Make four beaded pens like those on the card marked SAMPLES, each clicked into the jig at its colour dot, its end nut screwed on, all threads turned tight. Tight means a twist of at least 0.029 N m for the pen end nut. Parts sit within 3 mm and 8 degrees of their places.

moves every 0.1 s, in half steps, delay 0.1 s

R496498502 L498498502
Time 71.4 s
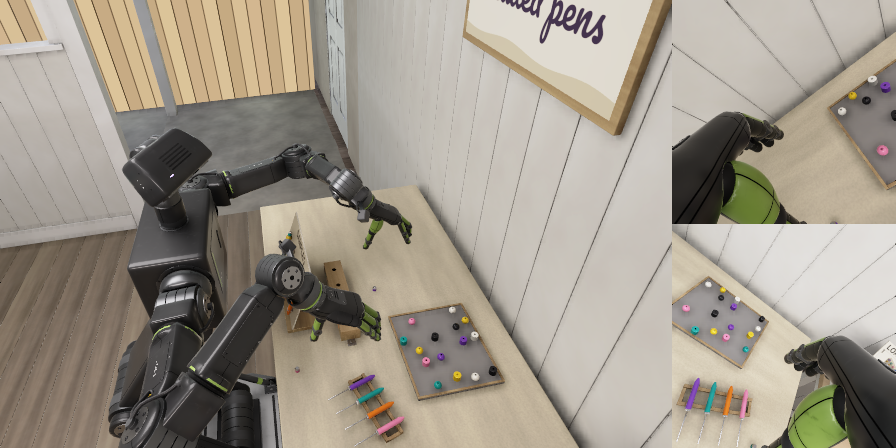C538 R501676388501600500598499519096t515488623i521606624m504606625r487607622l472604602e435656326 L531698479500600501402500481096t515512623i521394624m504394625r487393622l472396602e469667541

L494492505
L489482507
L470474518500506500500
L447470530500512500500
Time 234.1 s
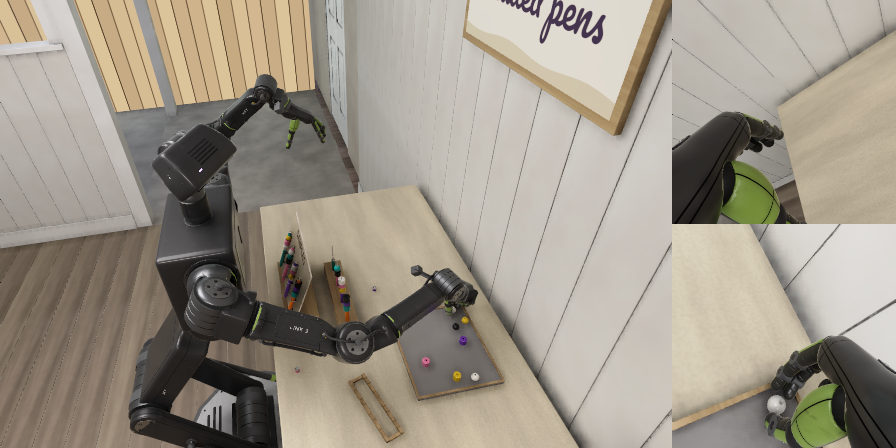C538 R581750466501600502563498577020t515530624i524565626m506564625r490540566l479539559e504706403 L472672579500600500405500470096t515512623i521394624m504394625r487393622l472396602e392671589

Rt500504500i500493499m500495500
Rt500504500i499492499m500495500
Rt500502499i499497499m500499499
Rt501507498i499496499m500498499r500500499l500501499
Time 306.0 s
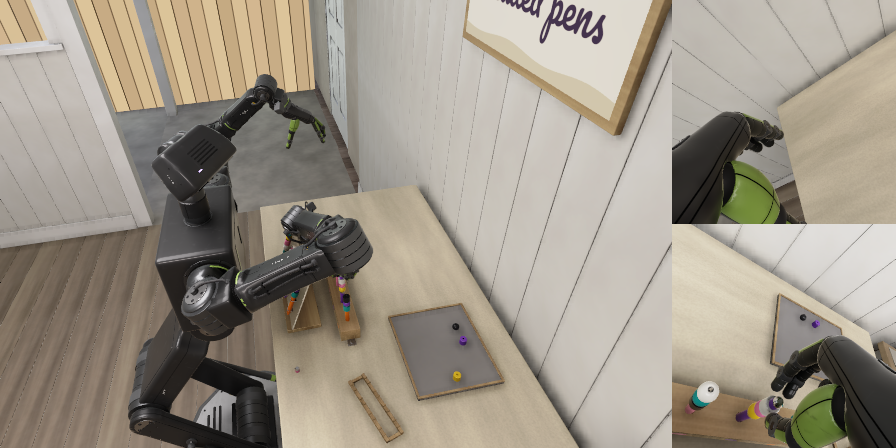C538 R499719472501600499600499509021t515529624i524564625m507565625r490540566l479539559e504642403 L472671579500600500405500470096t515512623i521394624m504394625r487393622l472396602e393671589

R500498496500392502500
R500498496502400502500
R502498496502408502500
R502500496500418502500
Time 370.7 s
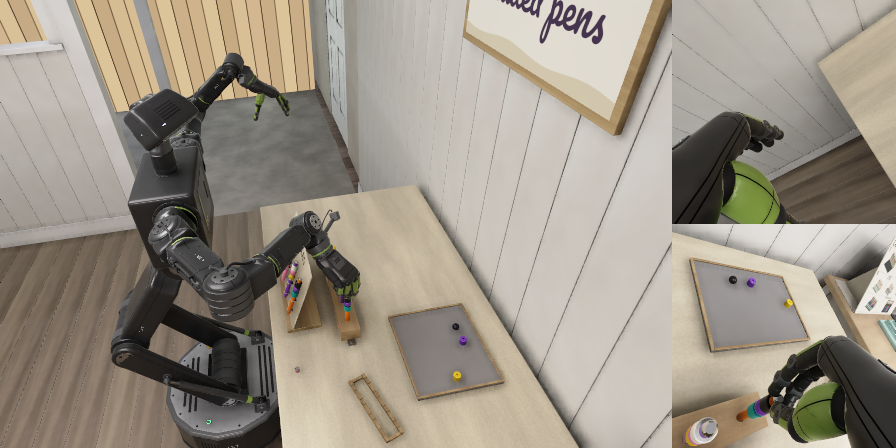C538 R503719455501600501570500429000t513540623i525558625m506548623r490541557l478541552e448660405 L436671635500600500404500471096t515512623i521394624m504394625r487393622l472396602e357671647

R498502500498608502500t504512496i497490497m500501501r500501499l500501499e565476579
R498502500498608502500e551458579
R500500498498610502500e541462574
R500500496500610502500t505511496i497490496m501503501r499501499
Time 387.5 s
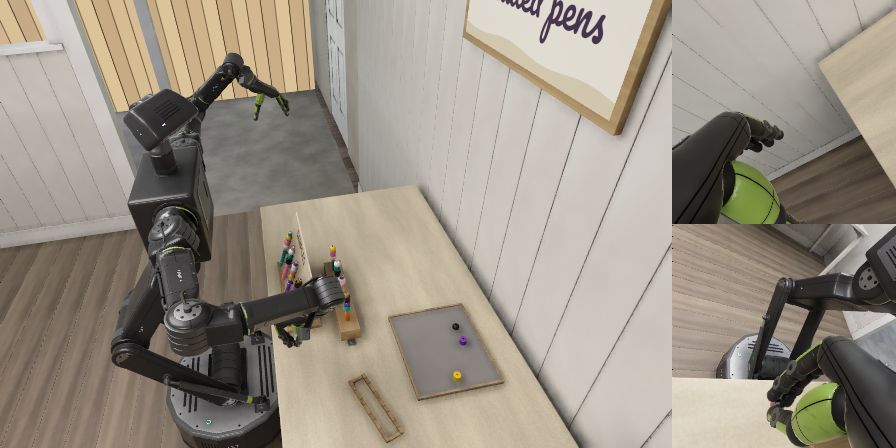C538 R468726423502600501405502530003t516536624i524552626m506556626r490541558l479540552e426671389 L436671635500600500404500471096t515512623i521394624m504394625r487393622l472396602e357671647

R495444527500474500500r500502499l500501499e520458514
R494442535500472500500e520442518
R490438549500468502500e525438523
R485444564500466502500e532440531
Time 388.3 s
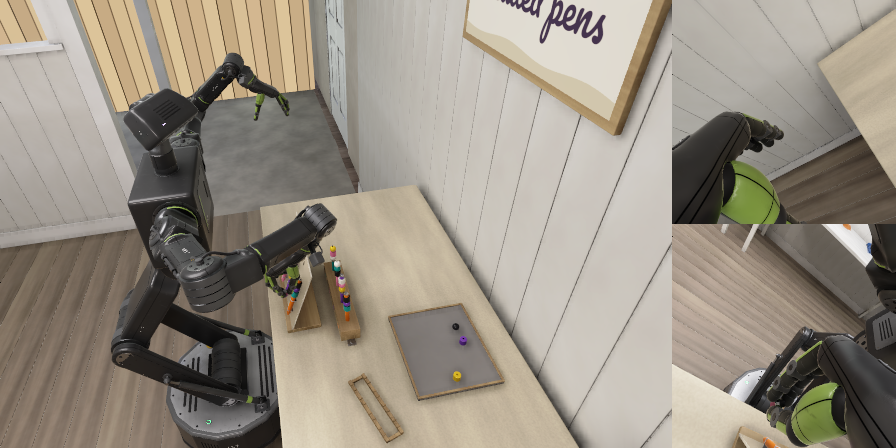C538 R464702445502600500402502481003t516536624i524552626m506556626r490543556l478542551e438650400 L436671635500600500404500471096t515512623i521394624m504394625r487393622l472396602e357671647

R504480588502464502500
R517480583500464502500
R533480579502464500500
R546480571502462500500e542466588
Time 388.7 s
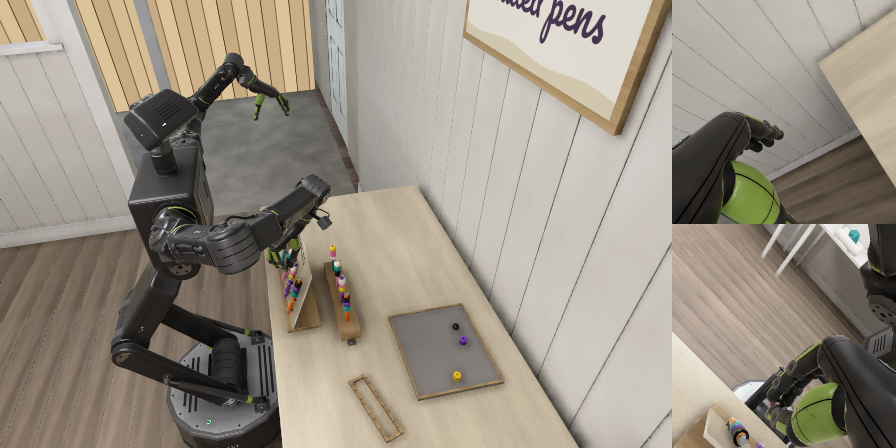C538 R464698464501600500411501455003t516536624i524552626m506556626r490543556l478542551e450640416 L436671635500600500404500471096t515512623i521394624m504394625r487393622l472396602e357671647

R557480560502462500500e536472586
R566480551500464498500e530476585
R573484544500464498500e523480582
R577490540500462498500e521490578
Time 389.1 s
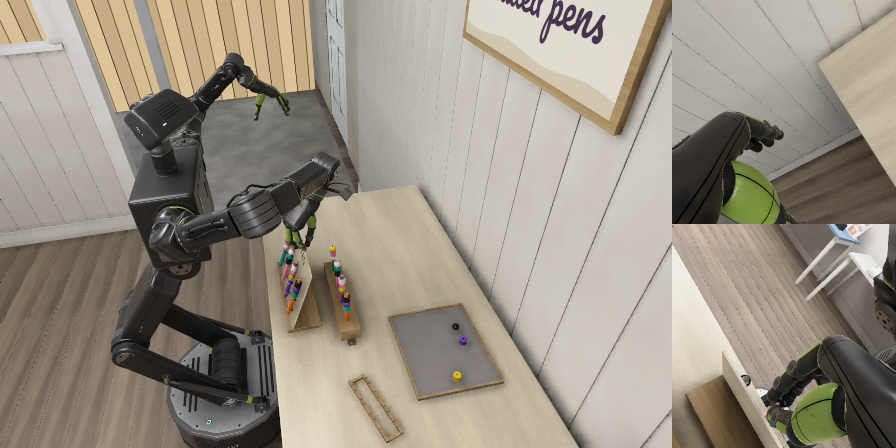C538 R476694478501600500427501432003t516536624i524552626m506556626r490543556l478542551e458635435 L436671636500600500404500471096t515512623i521394624m504394625r487393622l472396602e357671647

R579500537502462498500e520500574
R566520531502464498500e521510562
R549544521500466498500e521520542
R527564509500472498500e519528522
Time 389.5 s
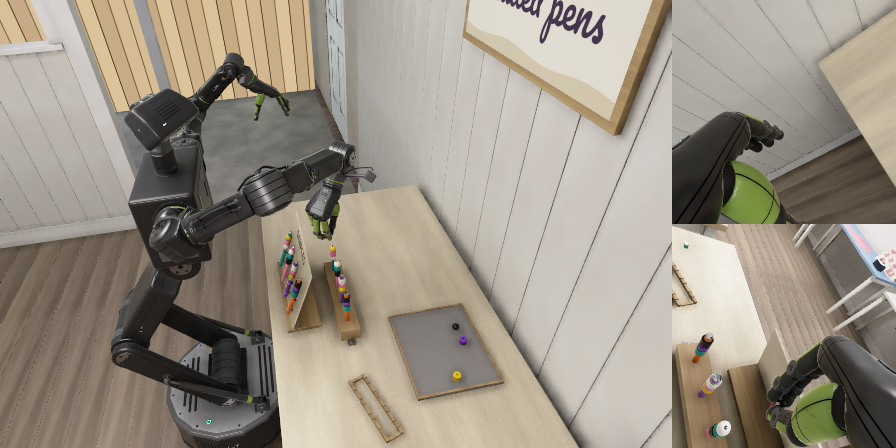C538 R492695488500600501448501415003t516536624i524552626m506556626r490543556l478542551e462634451 L436672636500600500404500471096t515512623i521394624m504394625r487393622l472396602e357671647

R510572501500480498500
R500562496500488498500
R498542496
R498522496502484498500
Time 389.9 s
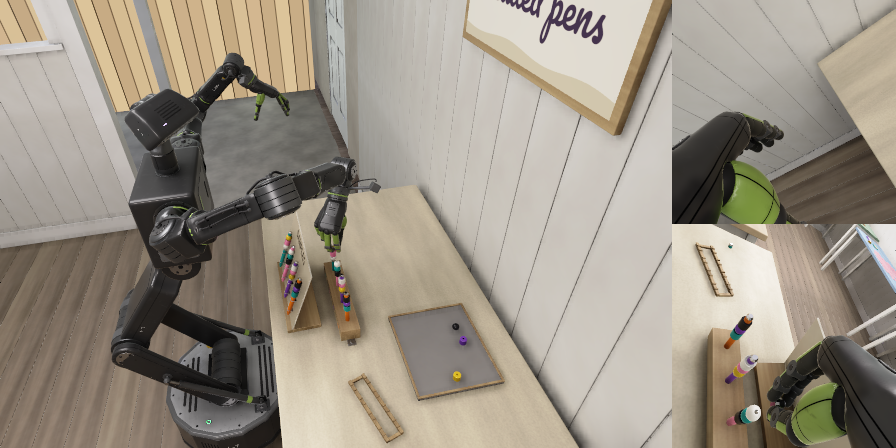C538 R496709489501600500463500407003t516536624i524552626m506556626r490543556l478542551e466641454 L436671635500600500404500471096t515512623i521394624m504394625r487393622l472396602e357671647

R500506496502458500500
R500498498500430500500
R498498498500410500500e485476474
R498498498500400500500t499508498i500498499m500495497
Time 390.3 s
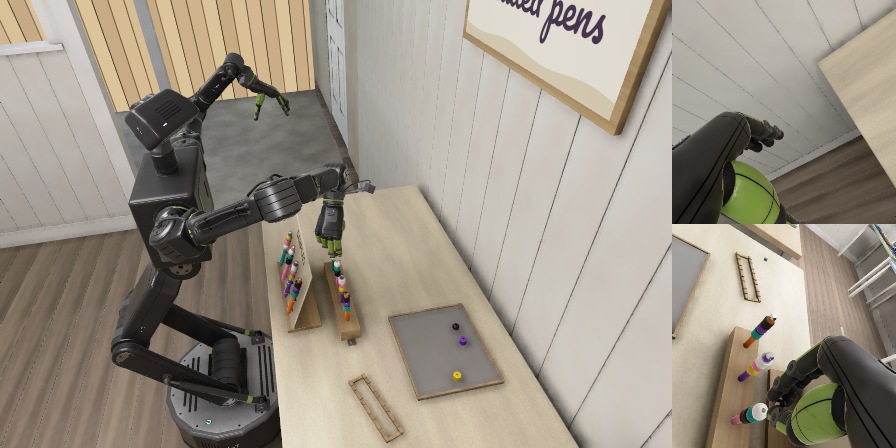C538 R496712489501600501492501400003t516536624i524552626m506556626r490543556l478542551e466640451 L436671636500600500404500471096t515512623i521394624m504394625r487393622l472396602e357671647

R498498496500396500500
R498498496500394500500
R498498498500396500500
R498498498502396500500
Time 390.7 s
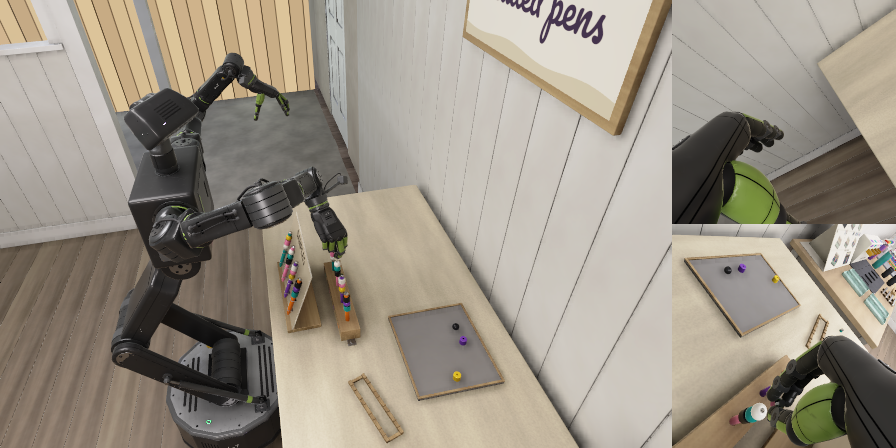C538 R496712489500600500564500423003t515536624i524552625m506556625r490543556l478542551e461637440 L436672636500600500404500471096t515512623i521394624m504394625r487393622l472396602e357671647

R498498498502394500500
R498498496500394500500
R498500496500396500500
R500500498502404500500
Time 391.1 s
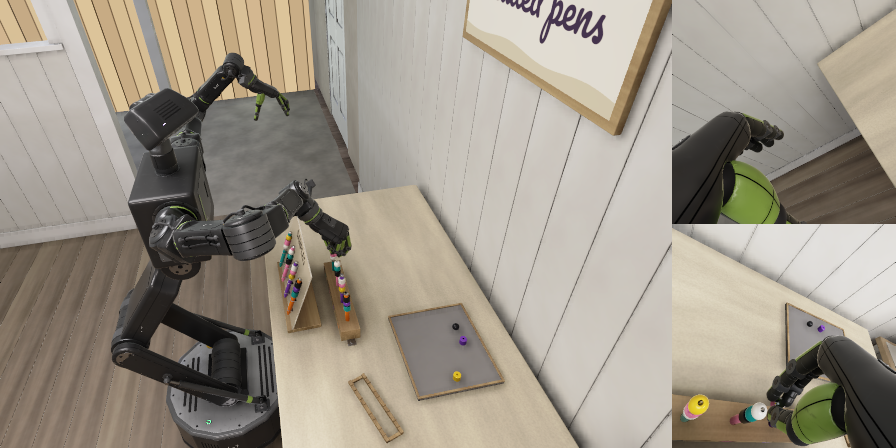C538 R496712489500600500600500492003t515536624i524552625m506556625r490543556l478542551e454642419 L436671635500600500404500471096t515512623i521394624m504394625r487393622l472396602e357671647

R500498498502418500500e461530444
R502498496502444498500
R502498498502474500500
Rt499506498m500495498
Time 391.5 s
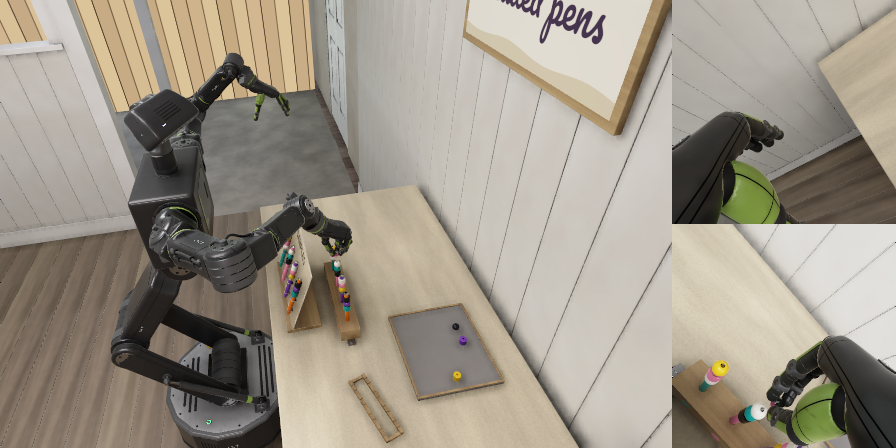C538 R496712489501600500587499549003t515536624i524552625m506556625r490543556l478542551e446649407 L436671635500600500404500471096t515512623i521394624m504394625r487393622l472396602e357671647

Rt499505498i499499499m500496498r500500501l500500501
hold
Ri499499500r500499502l501499502
R498500496
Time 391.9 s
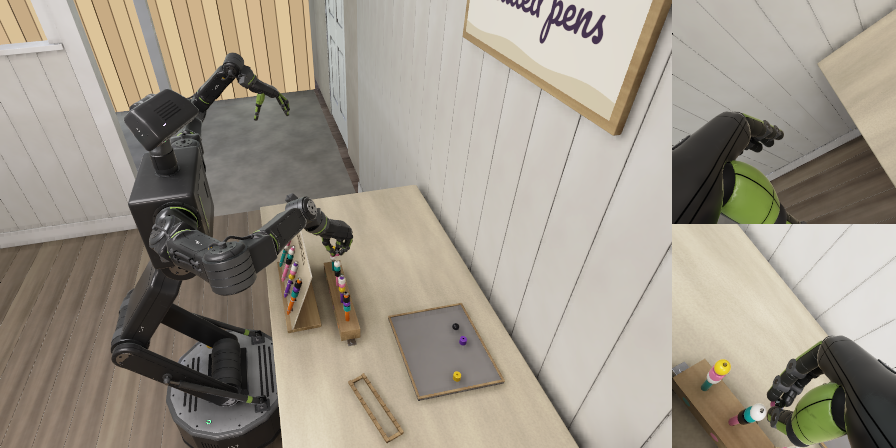C538 R496712489501600500585499552004t515535624i524553625m506556625r490543557l478542551e446649407 L436671635500600500404500471096t515512623i521394624m504394625r487393622l472396602e357671647

hold
R498500496
hold
hold
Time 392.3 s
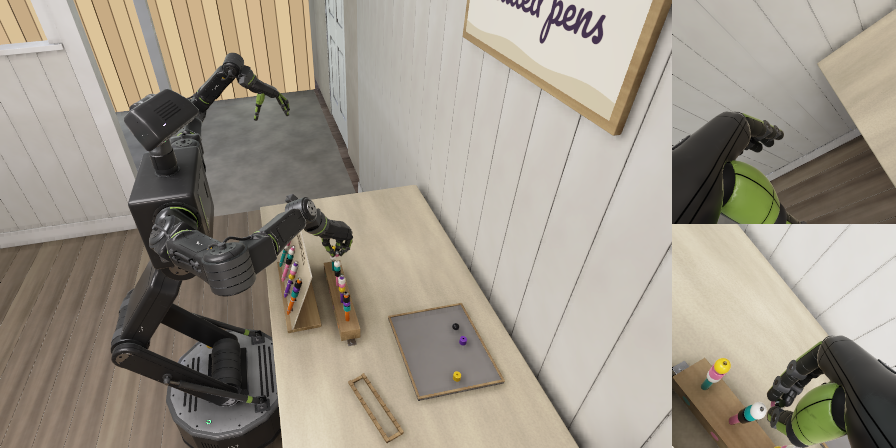C538 R496712489501600500586499552004t515535624i524553626m506556625r490542558l479541553e446649406 L436671635500600500404500471096t515512623i521394624m504394625r487393622l472396602e357671647

hold
R498510500
R496522502e510522499
R498524502e512528499
R500518498e506514499
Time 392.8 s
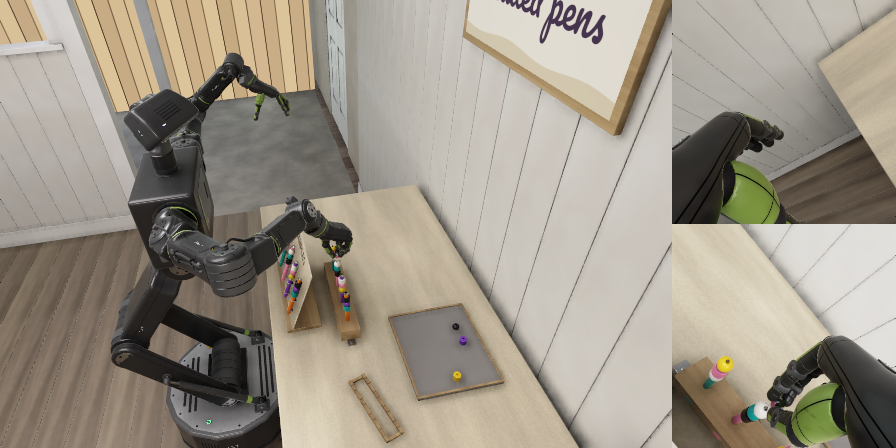C538 R496714489501600500586499552004t515535624i524553626m506556625r490542558l479541553e447651406 L436671635500600500404500471096t515512623i521394624m504394625r487393622l472396602e357671647

R500512498
R498510498
hold
hold
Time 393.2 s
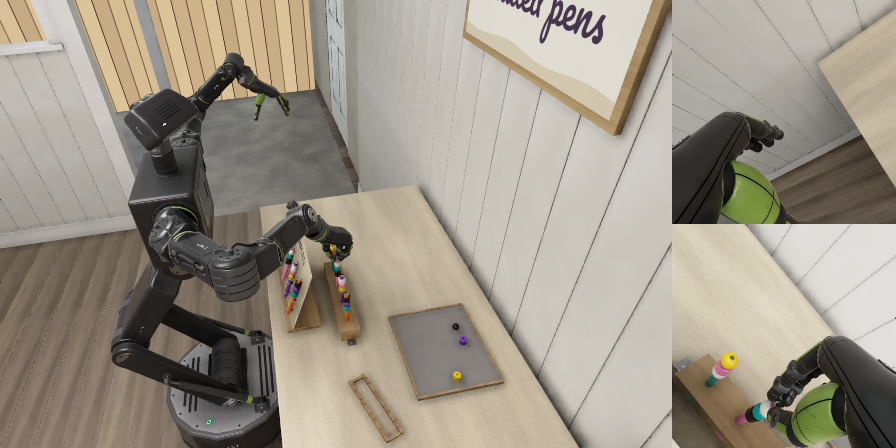C538 R496718490501600500586499552004t515535624i523553626m506556625r490542558l479541553e448654406 L436671635500600500404500471096t515512623i521394624m504394625r487393622l472396602e357671647

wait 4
R500496500
hold
hold
hold
R498498498500528500500
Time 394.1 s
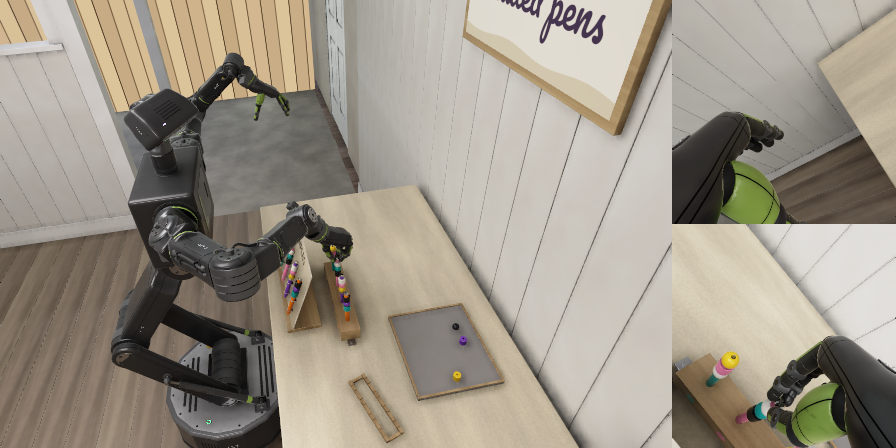C538 R496718490500600500586499552004t515535624i524553626m506556625r490542558l479541553e448654406 L436671635500600500404500471096t515512623i521394624m504394625r487393622l472396602e357671647

R498500498500560500500
R500500500500586500500
R500500500500600500500t501507498i500497499e554472582
R500500500498608500500t501508498m500495498r500501499l500501499
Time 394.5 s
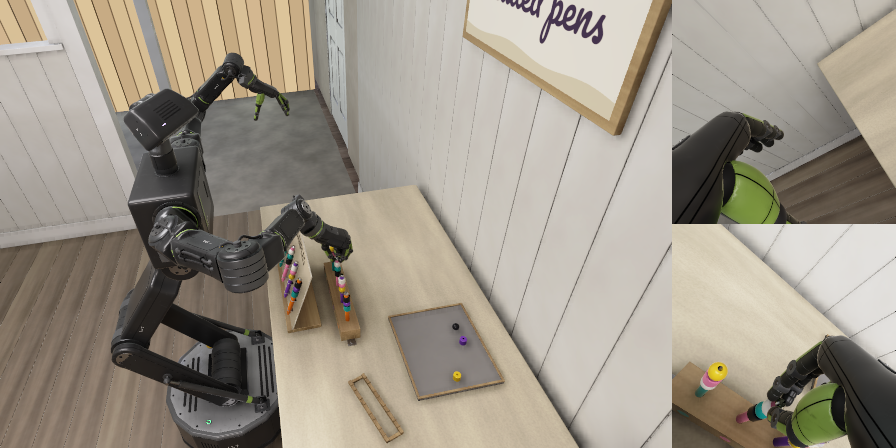C538 R496718490500600501599500516004t515535624i523553626m506556625r490542558l479541553e453651413 L436671635500600500404500471096t515512623i521394624m504394625r487393622l472396602e357671647

R500498500498608500500
R500500498498608500500r500501498e546486600
R500500496498610500500
R498500496498608500500m499494498l500500499
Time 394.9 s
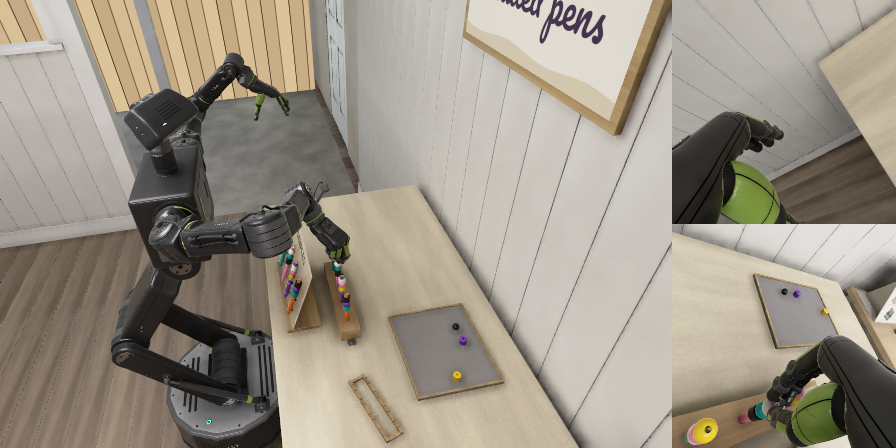C538 R497719490500600501580500440004t515536624i524552625m507556625r490543557l478541552e463647433 L436671636500600500404500471096t515512623i521394624m504394625r487393622l472396602e357671647

R498500496498608502500e519494576
R498500496500608502500
R498498496500608500500e512506551
R498500496500606500500e509502543
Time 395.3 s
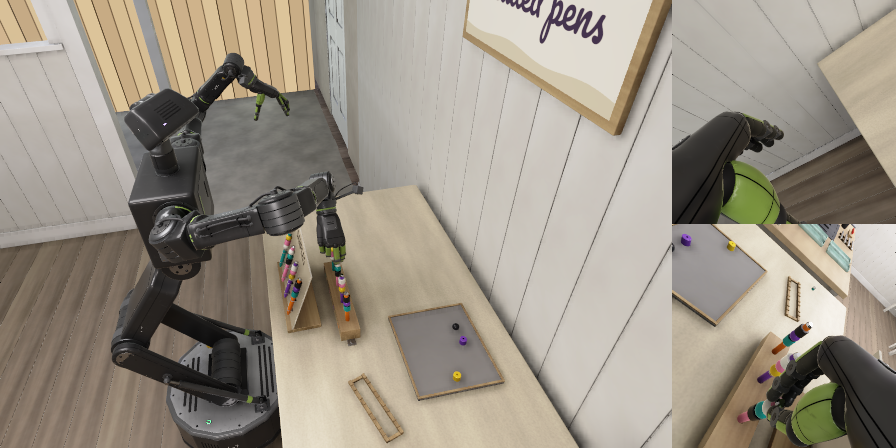C538 R497719490500600501512501401003t516536624i524552625m506556625r490543556l478541551e468647448 L436672636500600500404500471096t515512623i521394624m504394625r487393622l472396602e357671647

R500500496500606500500
R500498496500608500500
R498498496500608500500e505522493
R498500496500606500500
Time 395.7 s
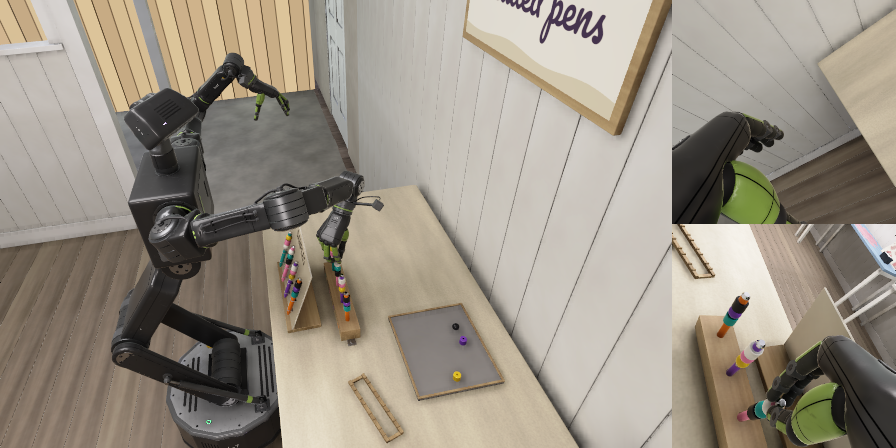C538 R496719490501600500436501423003t516536624i524552625m506556625r490543556l478541551e470650453 L436672636500600500404500471096t515512623i521394624m504394625r487393622l472396602e357671647

R498498496500606500500
R498498496502606500500
R498498496502606500500
R496498496500608500500
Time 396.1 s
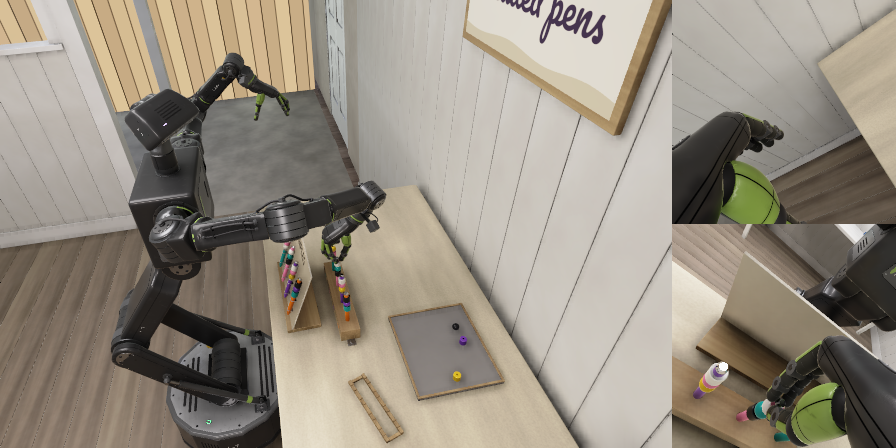C538 R496719489500600501400500502003t516536624i524552625m506556625r490543556l478541551e469653442 L436671636500600500404500471096t515512623i521394624m504394625r487393622l472396602e357671647

R496498496500608500500
R496500498500608498500e461502408
R498498498502606498500
R498498498502606498500e445502410
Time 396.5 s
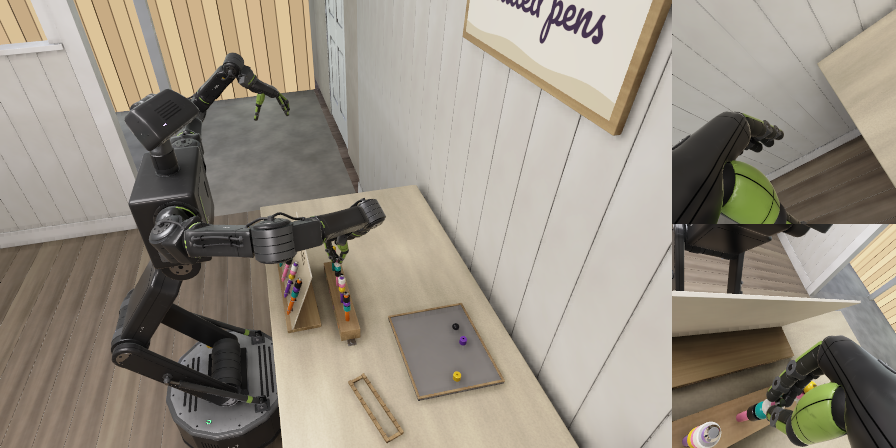C538 R496719489500600500426500567003t516536624i524552625m506556625r490543556l478541551e463653428 L436671635500600500404500471096t515512623i521394624m504394625r487393622l472396602e357671647

R498500498500606498500e442506416
R498498498500602498500
R496498500502596498500
R496498500502586498500e459456478
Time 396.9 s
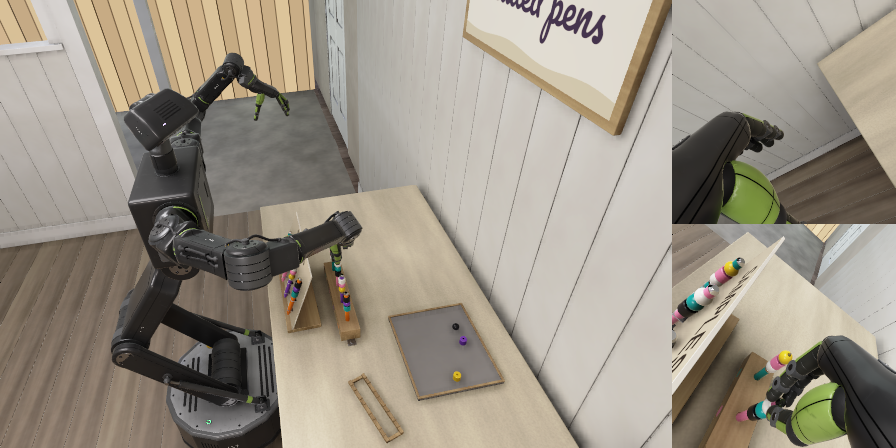C538 R496719489500600500495500600003t516536624i524552625m506556625r490543556l478541551e452652412 L436671635500600500404500471096t515512623i521394624m504394625r487393622l472396602e357671647

R496498502502576498500t499508497i499498499e472448501
R498498502500550500500
R498498500500520500500
hold
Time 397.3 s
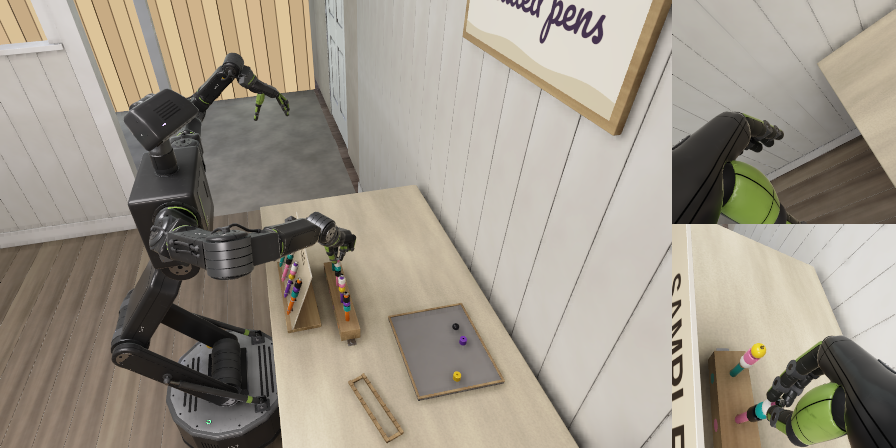C538 R496719490501600500546499589003t516536624i524552625m506556625r490543556l478541551e446642410 L436671635500600500404500471096t515512623i521394624m504394625r487393622l472396602e357671647

hold
R499494494t499507498
R497490494500494500500t499503499i500499500m500498499
R498492496500470500500t500499500i500501500m500501500e505550477
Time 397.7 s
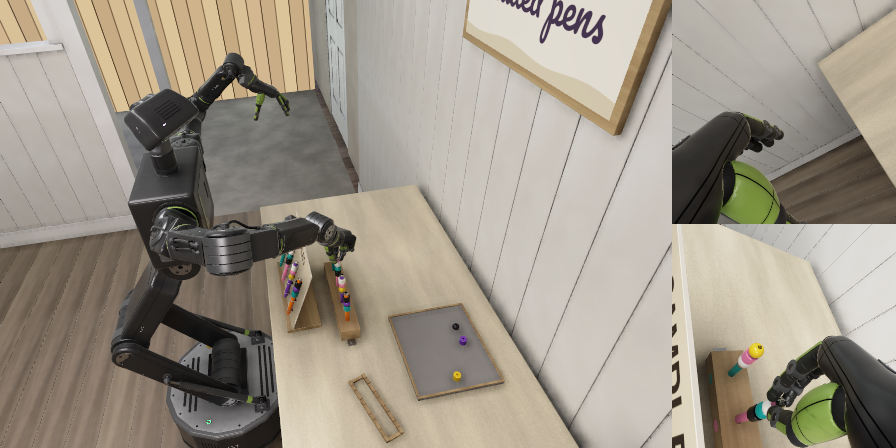C538 R496718489501600500548499588003t516536624i524552625m506556626r490543556l478541551e446641410 L436671635500600500404500471096t515512623i521394624m504394625r487393622l472396602e357671647

R500494498500442500500t500497500i500502500m500502500e520574480
R501498494500422502500t500496500i500504500m500504500
R502498496500412502500t500492500i501512499m500509499r500498502l500499502
R500500500500402500500t500495500i501514499m500507499r500499504l501498505
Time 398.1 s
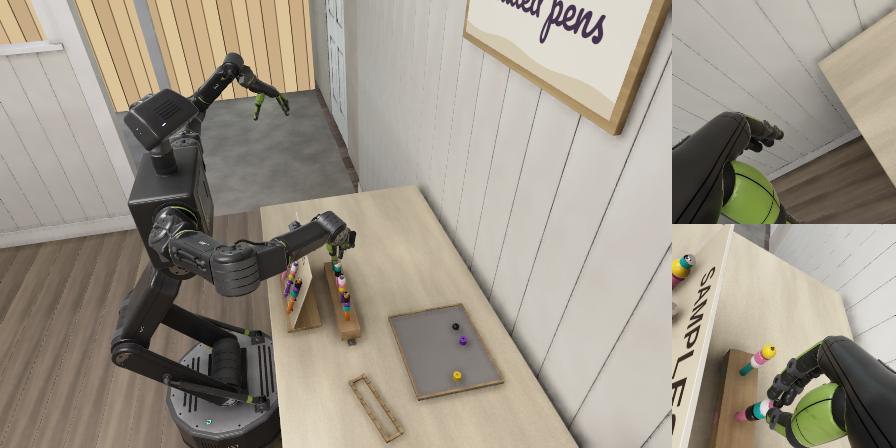C538 R496717489501600500513500599008t516533624i524555626m506558626r490543556l478541551e449653408 L436671635500600500404500471096t515512623i521394624m504394625r487393622l472396602e357671647

R500498500500396500500i499509500r500497505l500499504
R498498500500392500500i499502500r500499506
R498500502500392500500l500500502
R498500500498392500500i500498500r500501503
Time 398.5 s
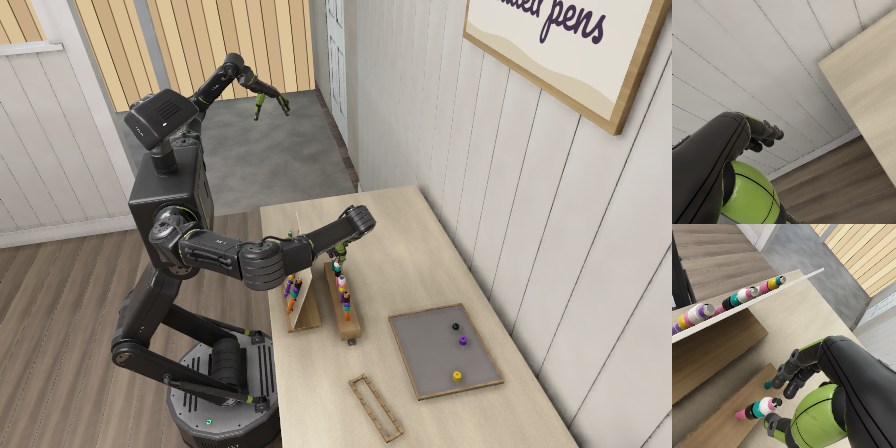C538 R496717489501600500433500574022t516528624i524566625m506565625r490540562l478540555e464660425 L436671635500600500404500471096t515512623i521394624m504394625r487393622l472396602e357671647

R498500500498392500500r500500502
R498500500498390500500r500500502l500500502
R498500498498392498500e523486580
R498498498498392498500e512468573
